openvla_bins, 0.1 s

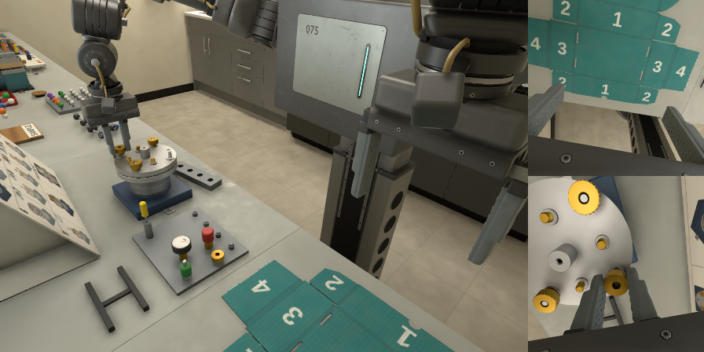R -347 -69 795, -2 85 53, -79 31 -52, 24. L 143 34 314, -3 84 53, -65 -42 63, 110. Base. Camera 517, 3 -84 -53

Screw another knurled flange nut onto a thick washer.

128 128 128 126 166 152 0 128 128 128 128 128 128 255 128 128 128
